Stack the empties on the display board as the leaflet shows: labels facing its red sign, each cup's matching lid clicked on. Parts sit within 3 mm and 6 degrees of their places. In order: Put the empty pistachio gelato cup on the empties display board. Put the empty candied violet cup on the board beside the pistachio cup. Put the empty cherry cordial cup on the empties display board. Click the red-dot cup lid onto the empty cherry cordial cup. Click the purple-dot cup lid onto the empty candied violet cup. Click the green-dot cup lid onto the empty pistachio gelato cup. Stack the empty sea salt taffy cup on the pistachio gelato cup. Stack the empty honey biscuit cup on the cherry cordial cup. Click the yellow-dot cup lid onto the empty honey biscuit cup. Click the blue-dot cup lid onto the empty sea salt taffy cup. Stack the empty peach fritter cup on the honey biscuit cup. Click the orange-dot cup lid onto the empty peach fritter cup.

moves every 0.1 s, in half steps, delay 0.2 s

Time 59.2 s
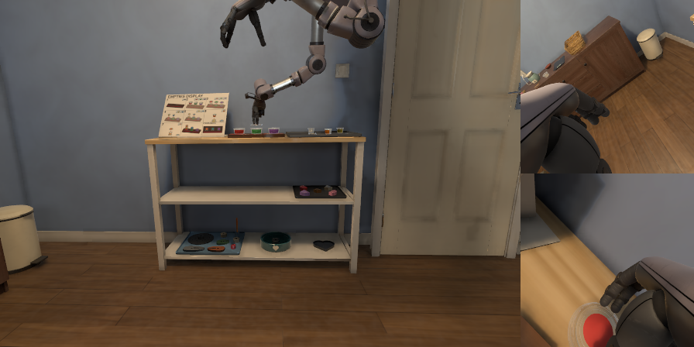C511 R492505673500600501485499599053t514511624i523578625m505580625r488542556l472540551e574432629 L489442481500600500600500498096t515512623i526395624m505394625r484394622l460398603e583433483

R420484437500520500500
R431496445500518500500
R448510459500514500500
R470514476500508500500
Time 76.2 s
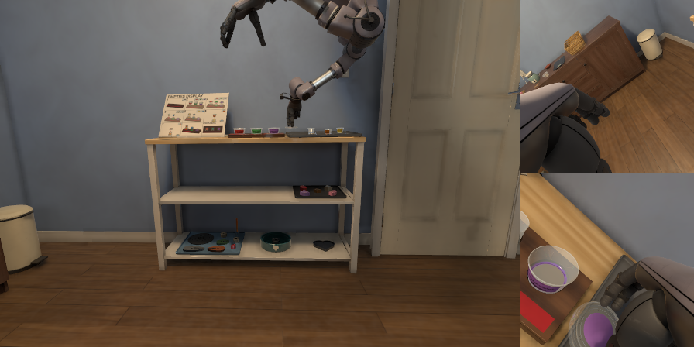C511 R541508645501600502496498600052t515513625i523577625m505582625r488542556l472540551e613423605 L489442481500600500600500498096t515512623i526395624m505394625r484394622l460398603e583433482

R423484533501534499500
R439500526500526500500
R461508517500518500500
R482506508
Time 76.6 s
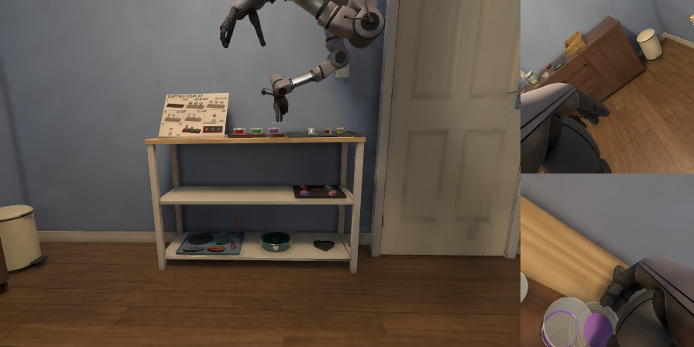C511 R524502652501600502524498597052t515513625i523577625m505582625r488542556l472540551e595431611 L489442481500600500600500498096t515512623i526395624m505394625r484394622l460398603e583433483

hold
hold
hold
R500512500499500499500
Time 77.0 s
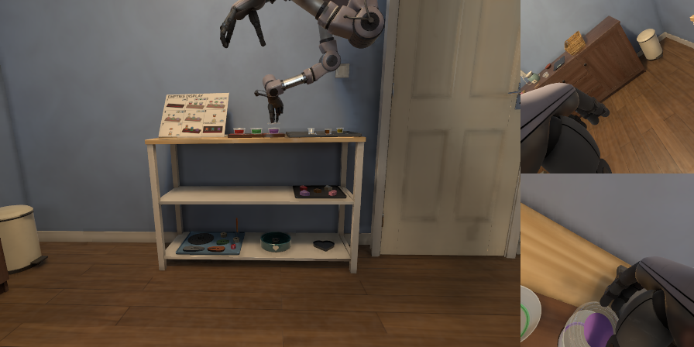C511 R519503654501600501531498595052t515513625i523577625m505582625r488542556l472540551e588433613 L489442481500600500600500498096t515512623i526395624m505394625r484394622l460398603e583433483

R500524500
R499526501
R500522500
R499512499
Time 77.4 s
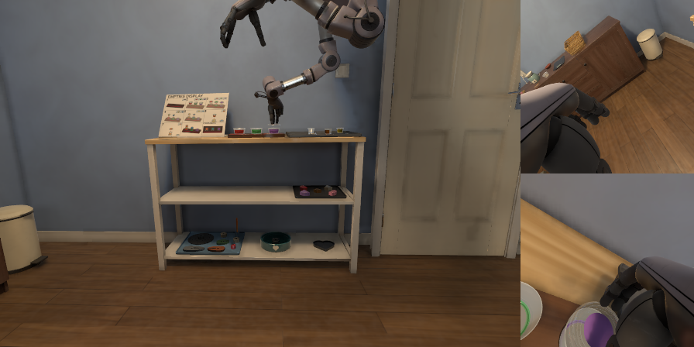C511 R519506654502600501531499595052t515513625i523577625m505582625r488542556l472540551e587433613 L489442481500600500600500498096t515512623i526395624m505394625r484394622l460398603e583433483

hold
hold
hold
R501502501
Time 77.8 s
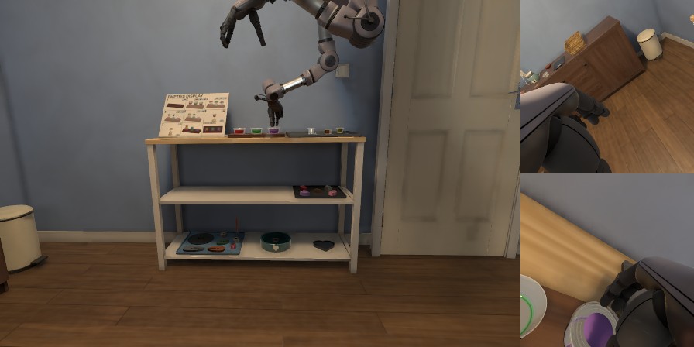C511 R519509654502600501531499595052t515513625i523577625m505582625r488542556l472540551e585433612 L489442481500600500600500498096t515512623i526395624m505394625r484394622l460398603e583433483

R501504501
R501506501
R500506500
hold
hold
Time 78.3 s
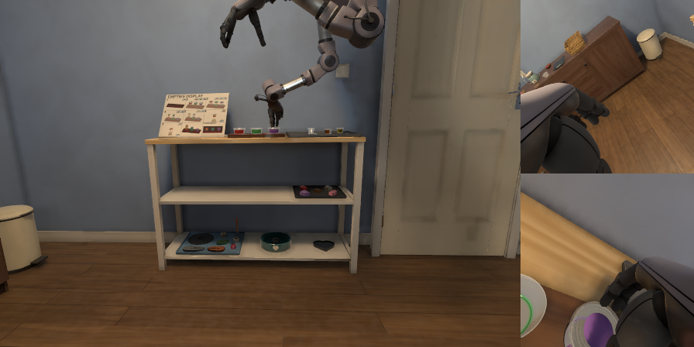C511 R519510654502600501531499595052t515513625i523577625m505582625r488542556l472540551e585433612 L489442481500600500600500498096t515512623i526395624m505394625r484394622l460398603e583433483

hold
R501506499
R504512498
R505516497
R507520495
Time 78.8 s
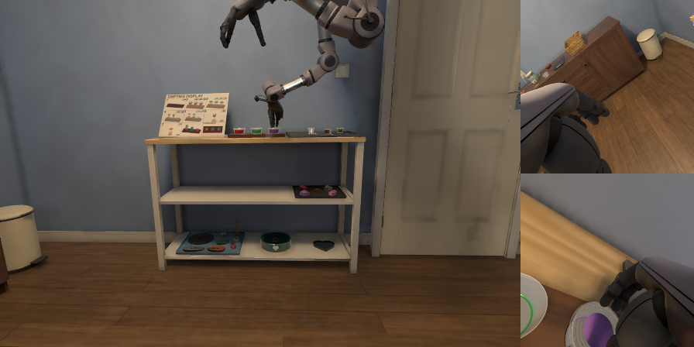C511 R519510654502600501531499595052t514512625i523577625m505582625r488542556l472540551e585433612 L489442481500600500600500498096t515512623i526395624m505394625r484394622l460398603e583432483

hold
hold
R504510496
R503506497
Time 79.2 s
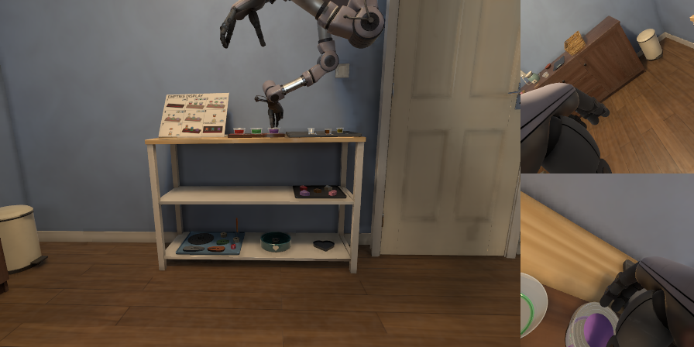C511 R519511654501600501531498595053t514512624i523577625m505582625r488542556l472540551e585433612 L489442481500600500600500498096t515512623i526395624m505394625r484394622l460398603e583432483

R501502499
R500498500
hold
hold
hold
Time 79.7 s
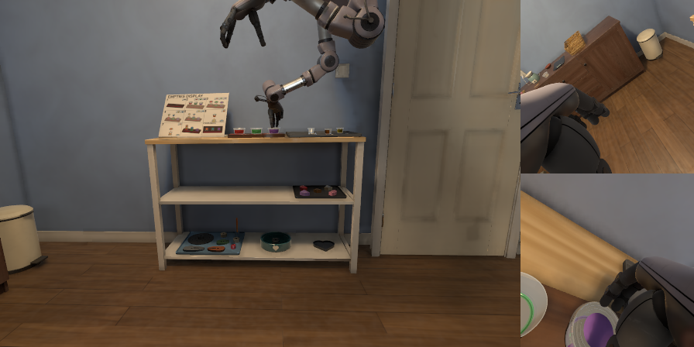C511 R519510654502600501531499595052t515512625i523577625m505582625r488542556l472540551e585434612 L489442481500600500600500498096t515512623i526395624m505394625r484394622l460398603e583433483

hold
Rm500495499r500501500
Rt501508499i500498500m500498499r500500502l500500501
R500498500t501500500i500505500m500502500r500499505l500499504
Rt500494500i501510500m500505500r500498509l500500506
Rt500492500m500505500r500498508l500499505
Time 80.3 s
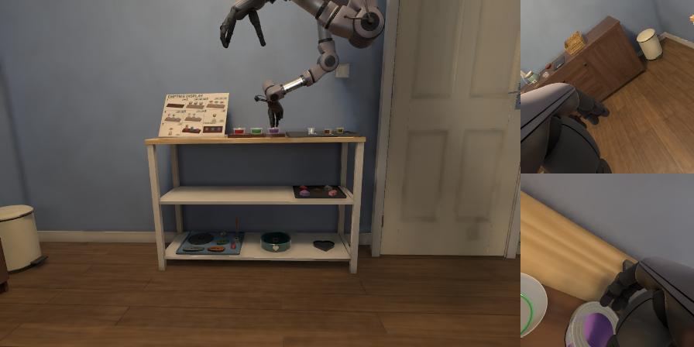C511 R519510654502600501531499595053t515513624i523578625m505583625r488542557l472540552e585433612 L489442481500600500600500498096t515512623i526395624m505394625r484394622l460398603e583433483

Rl500499504
Rl500498503
hold
R500498500
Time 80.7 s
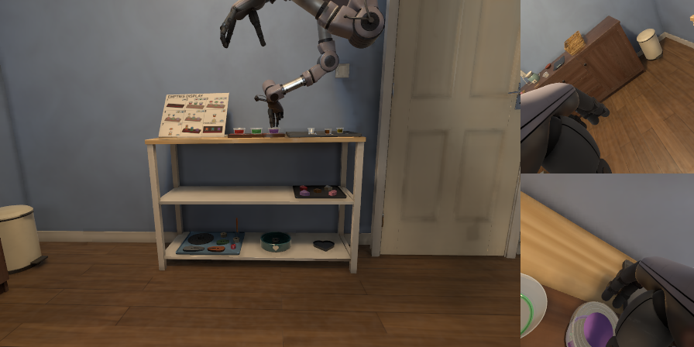C511 R519510654502600501531499595066t515506624i524587625m505588625r489540566l473538559e585433612 L489442481500600500600500498096t515512623i526395624m505394625r484394622l460398603e583433483

R500490500
R503480500
R521472497500506500500
R544470493500514500500
R574482488500522500500
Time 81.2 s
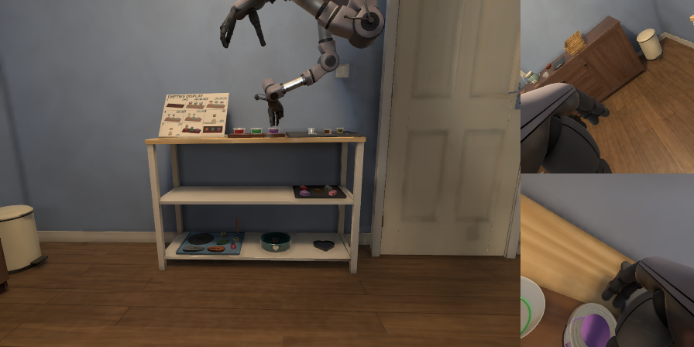C511 R519509654502600501531499595067t515506624i524587625m505588625r489540566l473537560e586433613 L489442481500600500600500498096t515512623i526395624m505394625r484394622l460398603e583433483

R594496484500526500500
R608506481501530499500
R608508481501530499500
R609510482499530499500
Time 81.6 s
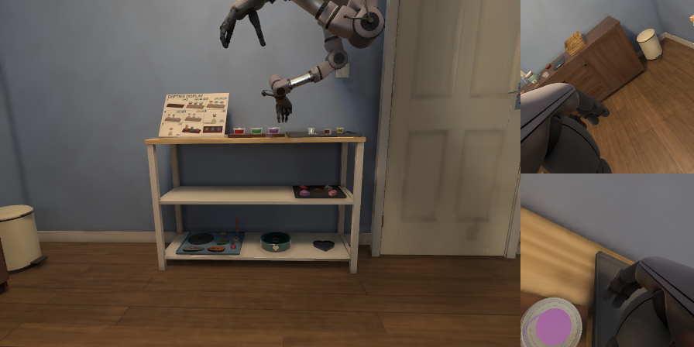C511 R534504652502600501545499589067t515506624i524587625m505588625r489540566l473537560e598430612 L489442481500600500600500498096t515512623i526395624m505394625r484394622l460398603e583433482

R611510483499530499500
R605510484500530500500
R605508481500530500500
R607508482500530500500
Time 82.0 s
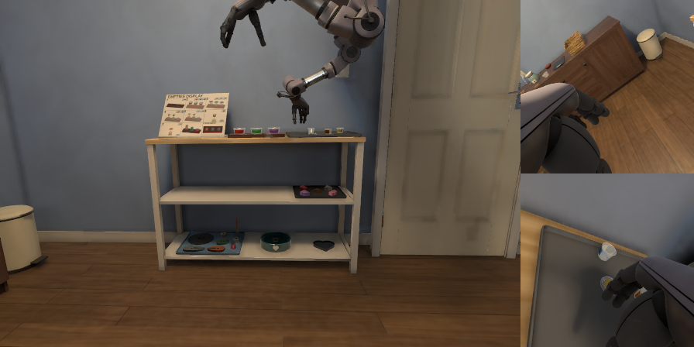C511 R558506648502600500564498577067t515506624i524587625m505588625r489540566l473537560e612423610 L489442481500600500600500498096t515512623i526395624m505394625r484394622l460398603e583433482

R607510482500530500500
R605510484500528500500
R604512482499528499500
R587516486499524499500
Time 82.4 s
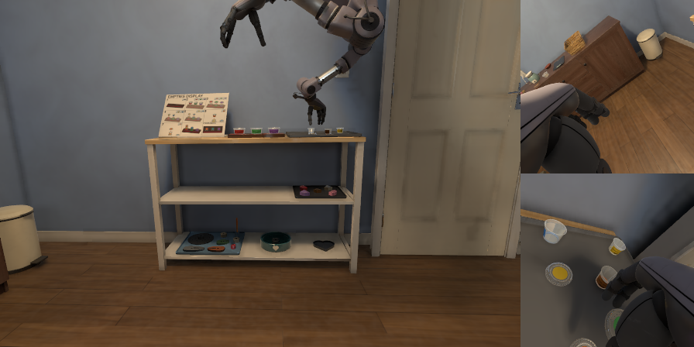C511 R581508644502600500579499561067t515506624i524587625m505588625r489540566l473537560e624415609 L489442481500600500600500498096t515512623i526395624m505394625r484394622l460398603e583433482

R556520491500516500500
R531514495501508499500
hold
hold
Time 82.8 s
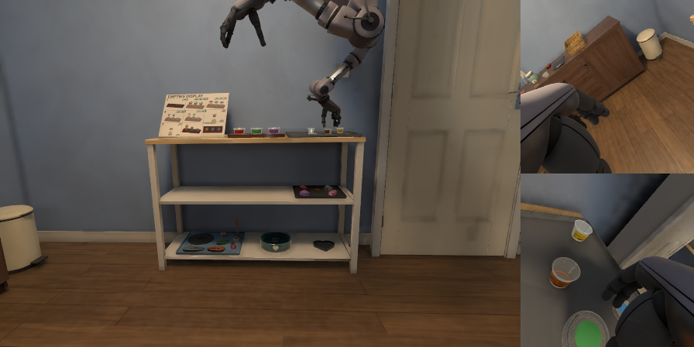C511 R599511641502600500589499546067t515506624i524587625m505588625r489540566l473537560e631408610 L489442481500600500600500498096t515512623i526395624m505394625r484394622l460398603e583433482

hold
hold
R499504501t500502500i500498500m500498500
R499508501t500504500
R497512500t501513500i500494500m500494500r500500498l500501498
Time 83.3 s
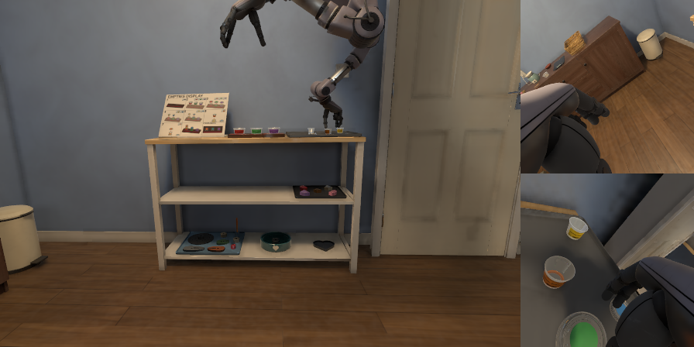C511 R600512641502600500589498545067t515506624i524587625m505588625r489540566l473537560e631408610 L489442481500600500600500498096t515512623i526395624m505394625r484394622l460398603e583433483

R497516500499500501500t500501500i500499500m500499500r500500501l500501500
R499520499r500500501
R500520500m500501500r500500501l500500501
R500522500
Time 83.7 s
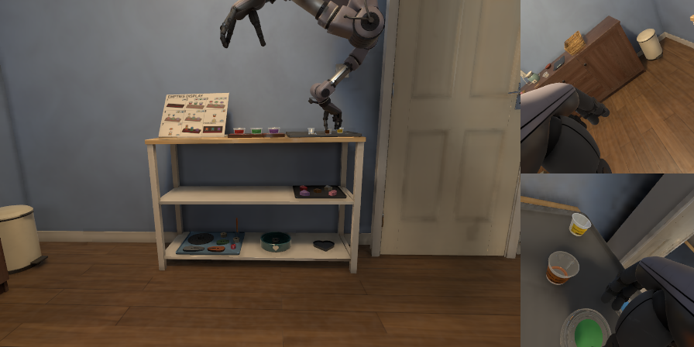C511 R600515641502600499589499545056t515513624i524584625m505584625r489540566l473538559e630410610 L489442481500600500600500498096t515512623i526395624m505394625r484394622l460398603e583433483

R500524500
R500520500
R500512500
R500506500
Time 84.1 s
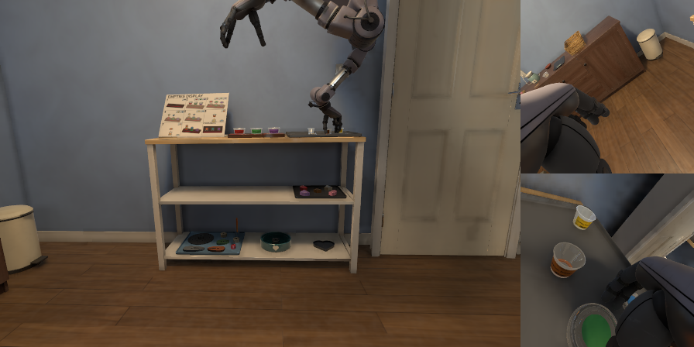C511 R600520641502600499589498545061t515509624i524585625m505585625r489540566l473538560e627412610 L489442481500600500600500498096t515512623i526395624m505394625r484394622l460398603e583433483

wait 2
Rt500504500i500496500m500497500
Rt500506500i500495500m500495500
Ri500495500m500495500
Rt500505500i500495500m500500501
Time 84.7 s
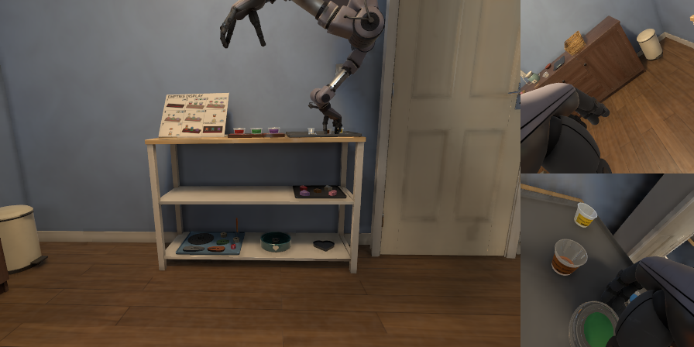C511 R600521641502600499589499545060t515509624i524584625m505584625r489540566l473538560e626413609 L489442481500600500600500498096t515512623i526395624m505394625r484394622l460398603e583433483

Ri500495500
Rt500505500i500495500
Rt500501500i500499500m500499499
Rt501505500i500498500m500496499r500500499l500500499
Rt501509500i500496500m500495499r500500497l500500497
Rt501510499i500495499m500495499
Rt501511499r500500497l500500498
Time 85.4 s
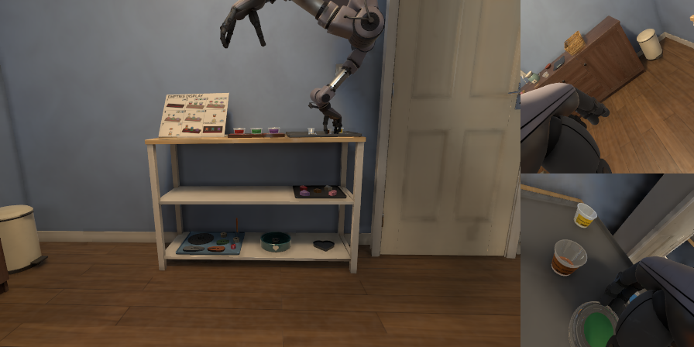C511 R600521641502600499589499545054t515512624i523579626m505581625r489540566l473538559e626413609 L489442481500600500600500498096t515512623i526395624m505394625r484394622l460398603e583433483

Rt501512499i500494499m500494499r500500497l500500498
Rr500500497l500500498
Rr500500497l500500498
hold
Rr500501497l500501498
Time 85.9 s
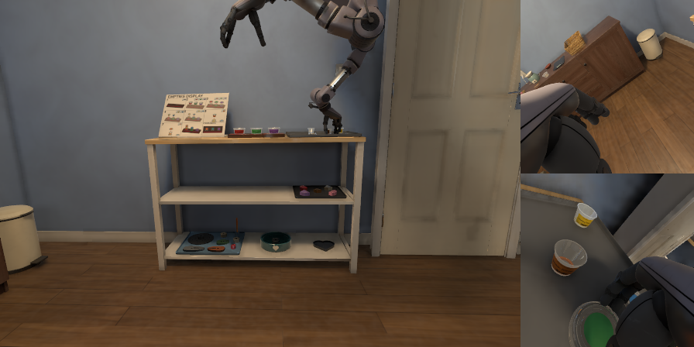C511 R600521641502600499589499545053t515512624i523579625m505581625r489540561l473538555e627413610 L489442481500600500600500498096t515512623i526395624m505394625r484394622l460398603e583433483

hold
R500500500
Rr500501499l500501498
hold
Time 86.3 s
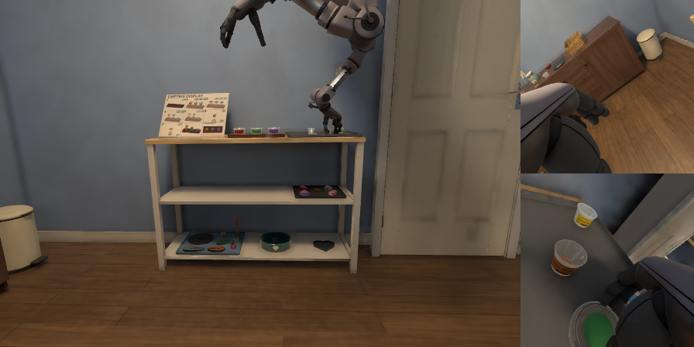C511 R600521641502600499589499545053t515512625i523579625m505581625r488541557l473539553e627413610 L489442481500600500600500498096t515512623i526395624m505394625r484394622l460398603e583433483

hold
R499498499r500501499l500501499
hold
R493486502500498500500
R483466504500494500500
R458458505500490500500
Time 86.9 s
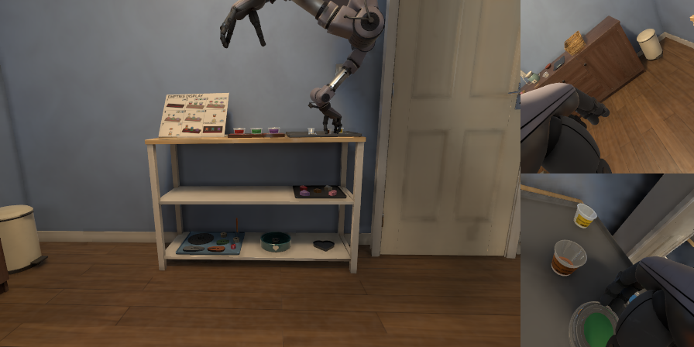C511 R600520641502600499589499545053t514512625i523579625m505581625r488542556l472540551e627413609 L489442481500600500600500498096t515512623i526395624m505394625r484394622l460398603e583433483

R428466509500484500500
R403474513500480500500
R397482513500478500500
R399486515500478500500
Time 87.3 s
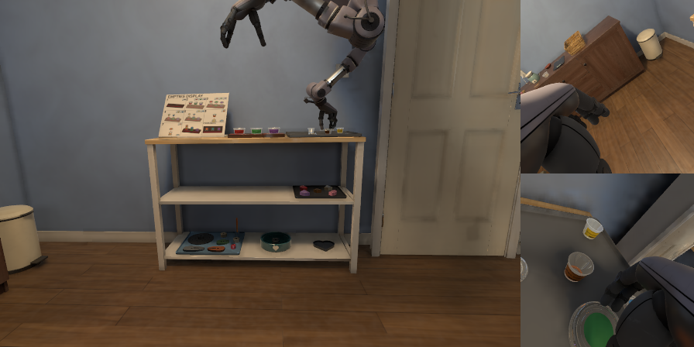C511 R591513642502600499585499552053t514512625i523579625m505581625r488543556l472541551e627413609 L489442481500600500600500498096t515512623i526395624m505394625r484394622l460398603e583433483

R399486515500480500500
R396486515500480500500
R397488513500478500500
R399488512500478500500
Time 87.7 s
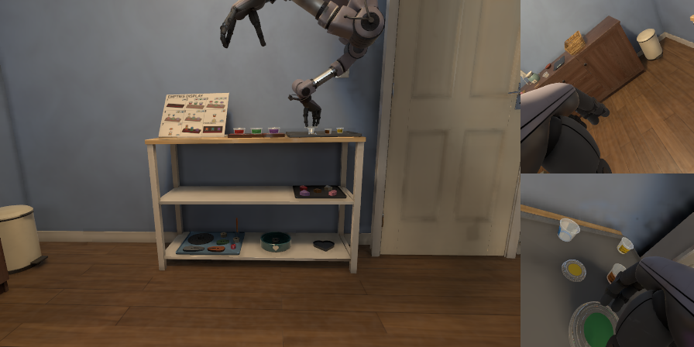C511 R569509645502600499576499565053t514512625i523579625m505581625r488543556l472541551e616421610 L489442481500600500600500498096t515512623i526395624m505394625r484394622l460398603e583433483

R399486515501478501500
R400486513501480501500
R399488512500480500500
R397486513500478500500
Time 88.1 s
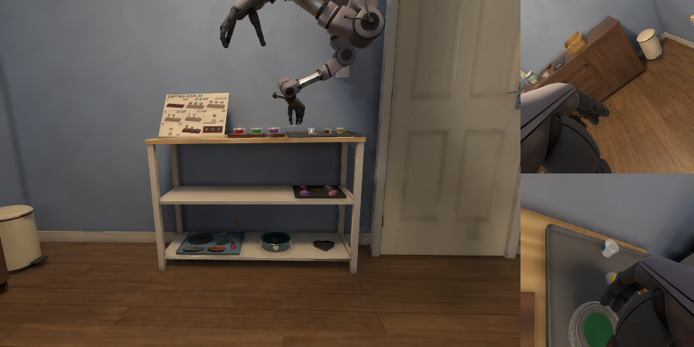C511 R547506648502600500564499576053t514512625i523579625m505581625r488543556l472541551e603428610 L489442481500600500600500498096t515512623i526395624m505394625r484394622l460398603e583433483

R399486515499478501500
R399486515499478501500
R400486513501480501500
R399490512501480501500
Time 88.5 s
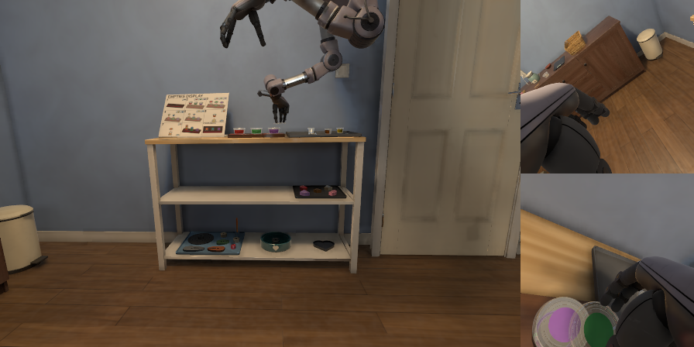C511 R525503651502600500551499586053t514512625i523579625m505581625r488543556l472541551e587433611 L489442481500600500600500498096t515512623i526395624m505394625r484394622l460398603e583433483

R397494513500478500500
R414502512500482500500
R437514508500486503500
R468518503500492503500
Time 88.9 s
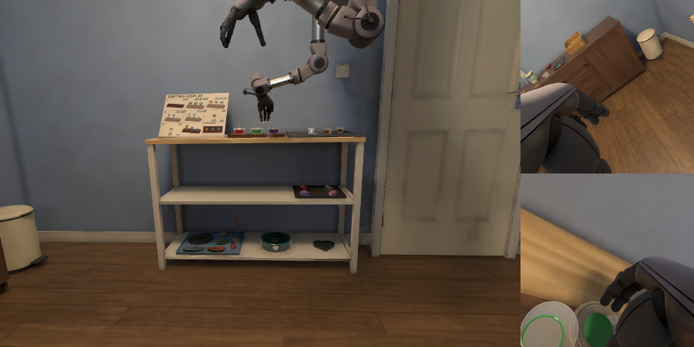C511 R503501654503600500538499593053t514512625i523579625m505581625r488543556l472541551e570435612 L489442481500600500600500498096t515512623i526395624m505394625r484394622l460398603e583433483

R487510502
R497502500
hold
hold
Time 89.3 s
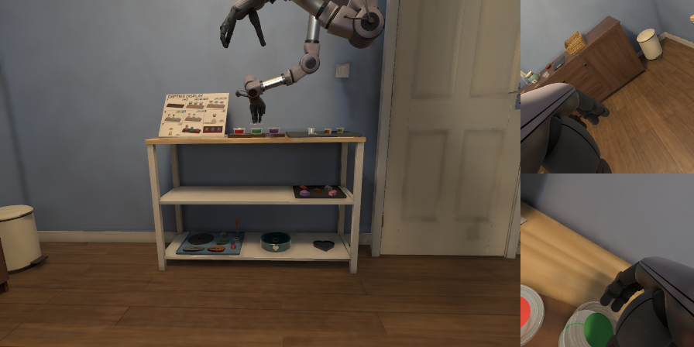C511 R494504655502600500531499595053t514512625i523579625m505581625r488543556l472541551e562435613 L489442481500600500600500498096t515512623i526395624m505394625r484394622l460398603e583433483

R501512499
R501524499
R501526499
R500520500
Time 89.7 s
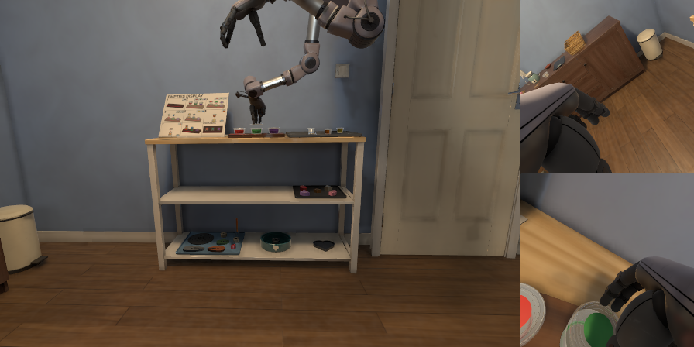C511 R494505655501600501531499595053t514512625i523579625m505581625r488543556l472541551e562435613 L489442481500600500600500498096t515512623i526395624m505394625r484394622l460398603e583433483

hold
hold
hold
R503504500
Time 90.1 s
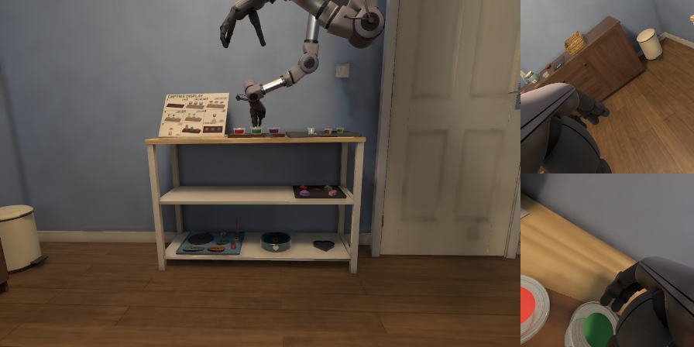C511 R494509655501600501531499595053t514512625i523579625m505581625r488543556l472541551e561435612 L489442481500600500600500498096t515512623i526395624m505394625r484394622l460398603e583433483

R503506500
R500506500
R500506500
R500504500
hold
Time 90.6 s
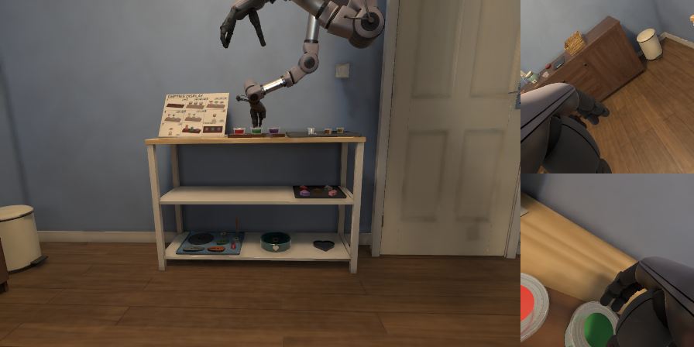C511 R494510655501600501531499595053t514512625i523579625m505581625r488543556l472541551e561435612 L489442481500600500600500498096t515512623i526395624m505394625r484394622l460398603e583433483

hold
R503508500
R505512497
R507518495
R510522495
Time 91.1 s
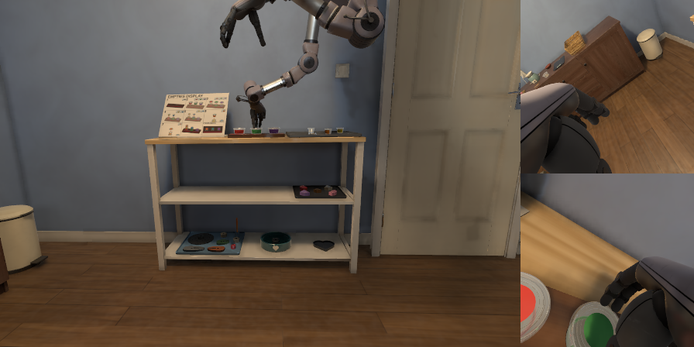C511 R494510655501600501531499595053t514512625i523578625m505581625r488543556l472541551e561435612 L489442481500600500600500498096t515512623i526395624m505394625r484394622l460398603e583432483

R511522494
hold
R507514495
R504508496500500497500
R503502497
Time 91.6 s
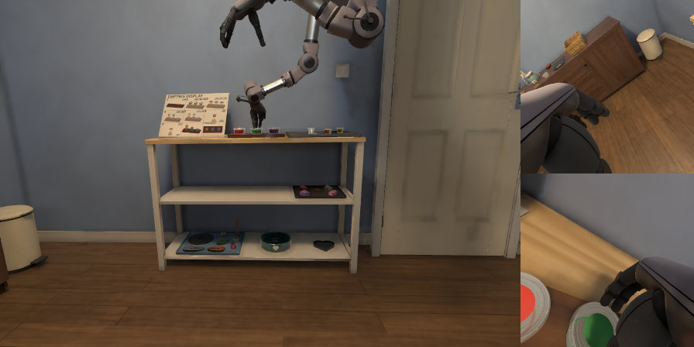C511 R494511655501600501531499595053t514511624i523578625m505581625r488543556l472541551e561435612 L489442481500600500600500498096t515512623i526395624m505394625r484394622l460398603e583432483

R501500499
R500500500500504500500
R500500500500508500500
R500500500500508500500
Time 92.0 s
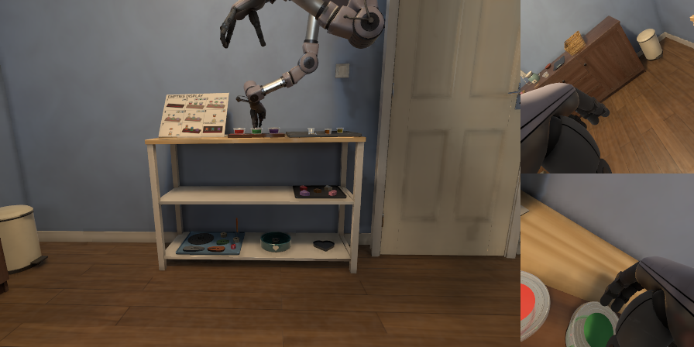C511 R494510655502600501531499595053t514512625i523579625m505581625r488543556l472541551e560435612 L489442481500600500600500498096t515512623i526395624m505394625r484394622l460398603e583433483

hold
hold
Ri500495500m500495499
R500498500t501508499i500498500m500497499r500499502l500499502
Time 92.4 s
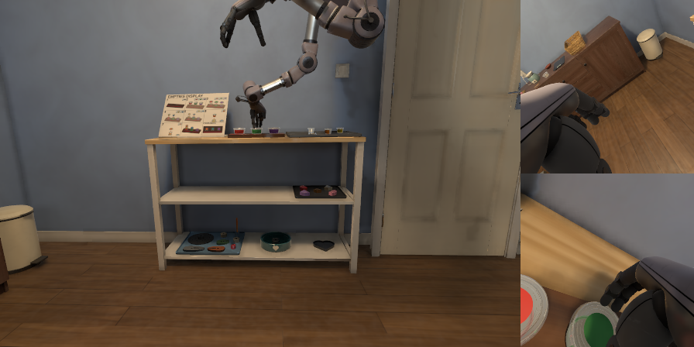C511 R494510655502600501536499593053t514512625i523579625m505581625r488543556l472541551e559435612 L489441481500600500600500498096t515512623i526395624m505394625r484394622l460398603e583433483

Rt501500500i500504500m500503500r500498506l500499504
Rt501494500i501508500m500506500r500499506l501497506
Rt501493500i501509500m500506500r500499506l501498506
Rt500494500i501506500r500499505l500499505
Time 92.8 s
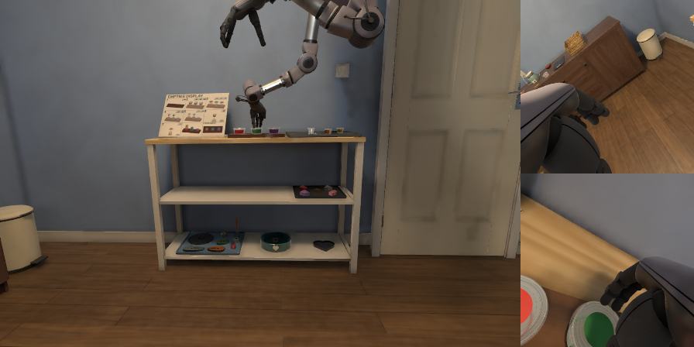C511 R494510655502600501536499593054t515513624i524581625m505583625r488541560l472539554e559435612 L489442481500600500600500498096t515512623i526395624m505394625r484394622l460398603e583433483

Ri500502500l500500503
hold
R500498500
R500490500
R503480503
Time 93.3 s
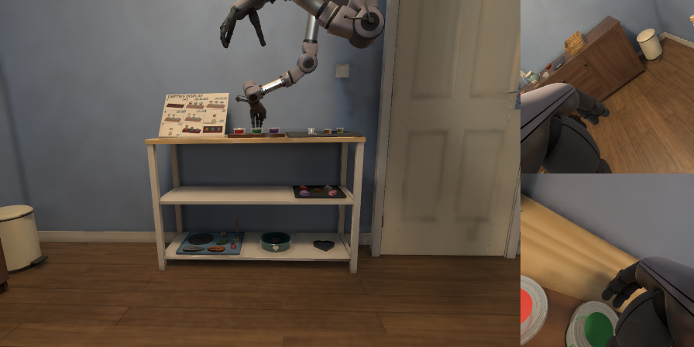C511 R494510655502600501536499593068t515506624i524588625m505588625r489540566l473538560e559435612 L489442481500600500600500498096t515512623i526395624m505394625r484394622l460398603e583433483

R520472510500504497500
R541468520498510493500
R569476534495518490500
R591490546495524490500
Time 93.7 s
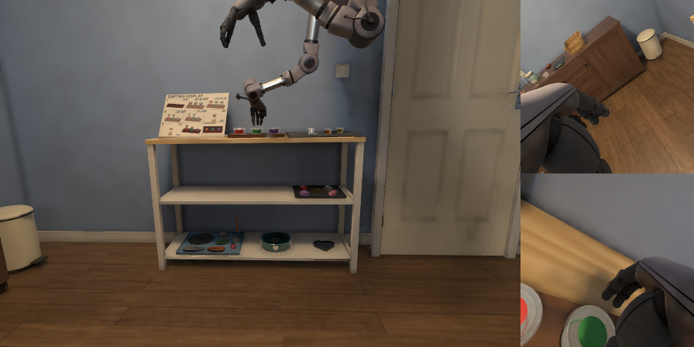C511 R496506656502600501537499593068t515506624i524588626m505588625r489540566l473538560e562435613 L489441481500600500600500498096t515512623i526395624m505394625r484394622l460398603e583433482

R601500549494524489500
R601502549492524488500
R595502549492524491500
R598502549492526491500
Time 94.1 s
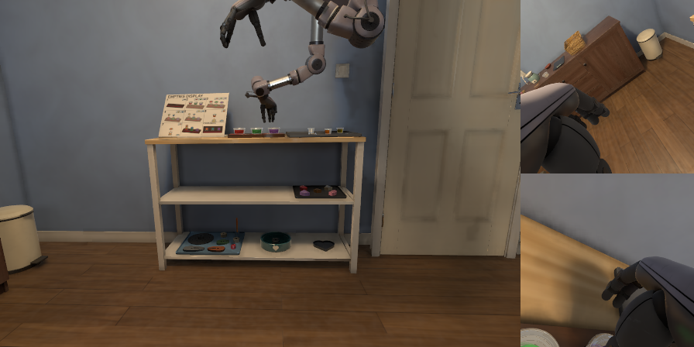C511 R514503664509600496551499586068t515506624i524588626m505588625r489540566l473538560e573434623 L489442481500600500600500498096t515512623i526395624m505394625r484394622l460398603e583432482

R604502552491526489500
R601502552491524489500
R598502549492524491500
R602504550490526491500
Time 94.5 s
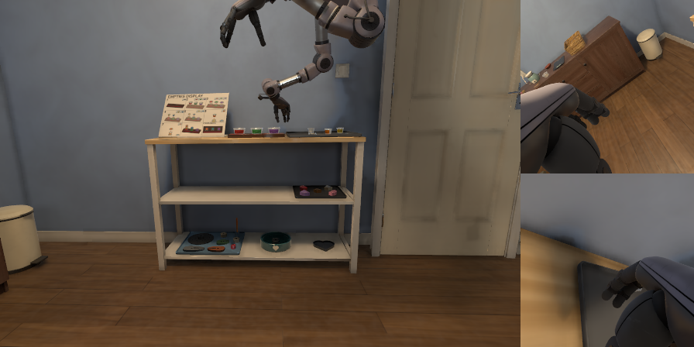C511 R536504675514598488566500575068t515506624i524588626m505588625r489540566l473538560e586428638 L489442481500600500600500498096t515512623i526395624m505394625r484394622l460398603e583432482

R601502552490524491500
R598502549491524492500
R599504548490524494500
R598506549490524494500
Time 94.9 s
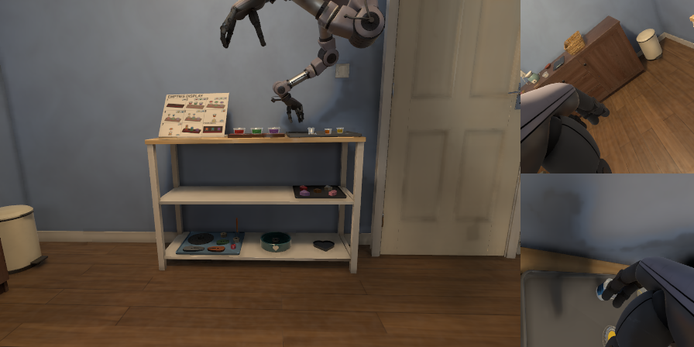C511 R558504685518596478578499562068t515506624i524588626m505588625r489540566l473538560e596416653 L489442481500600500600500498096t515512623i526395624m505394625r484394622l460398603e583432482

R576510541491518495500
R556516528493514496500
R529512512
hold
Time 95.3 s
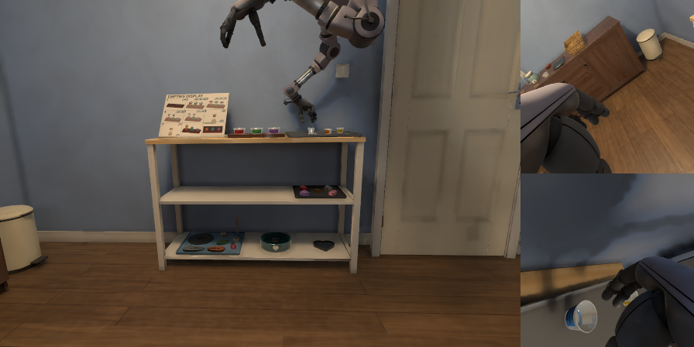C511 R577506695517593469588500548068t515506624i524588626m505588625r489540566l473538560e599406663 L489442481500600500600500498096t515512623i526395624m505394625r484394622l460398603e583432482

R501500501500500500500
hold
hold
R499502499t500502500i500499500m500498500
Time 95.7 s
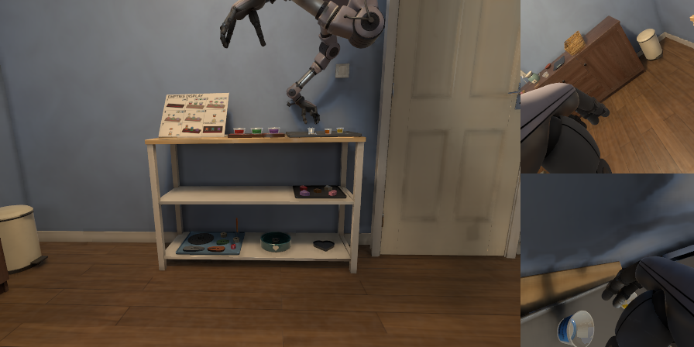C511 R581507696517593466589500545068t515506624i524588626m505588625r489540566l473538560e599406664 L489442481500600500600500498096t515512623i526395624m505394625r484394622l460398603e583433483

R499504499t500505500i500496500m500495500
R500508500i500496500
R500510500t500504500i500495500m500495500
R500512497t500504500i500495500m500495500
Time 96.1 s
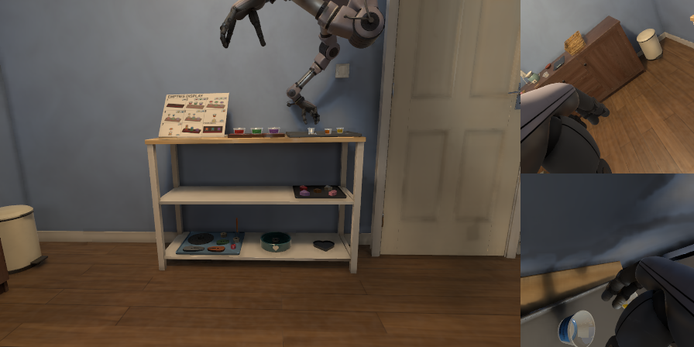C511 R581508696517593467589500545062t515508624i524586626m505585625r489540566l473538560e599407663 L489442481500600500600500498096t515512623i526395624m505394625r484394622l460398603e583433483

R500512497t500504500
R500512500t500507500i500497500m500497500l500500499
R499514501t499500500i500499500m500499500l500500499
R499516499t500503500i500498500m500498500
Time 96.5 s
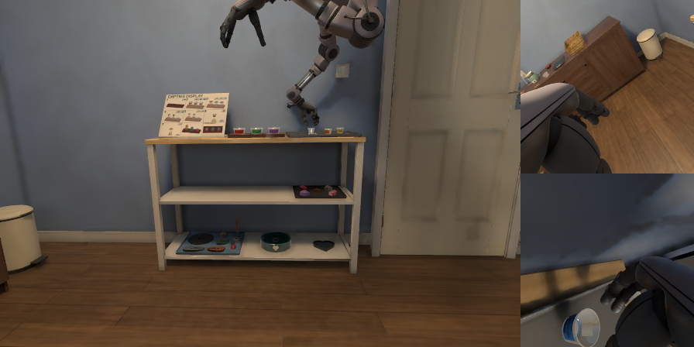C511 R581511696517593466589500545052t515513624i524580625m505580625r489540566l473538560e598409662 L489442481500600500600500498096t515512623i526395624m505394625r484394622l460398603e583433483

R501518499t500499500i500499500m500501500l500500501
R500524503i500500499m500501500l500500501
R499530501i500501500
R499524499t500499500
